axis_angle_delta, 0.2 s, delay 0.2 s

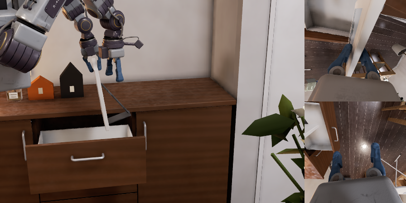R 360 -73 1068, 0 0 -100, 0 -100 0, 72. L 422 268 1008, 19 -7 -98, 93 -30 20, 15. Base. Camera -160 -1303 1432, 45 83 -33, 88 -48 -1

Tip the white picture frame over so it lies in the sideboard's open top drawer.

right position: 0.1 0.0 -0.3; rotation: 0.63 -0.77 0.06 0.1
left position: 0.1 0.1 -0.1; rotation: -0.02 -1.00 0.07 0.2; gripper: 0.0
base: 0.0 0.0 0.0
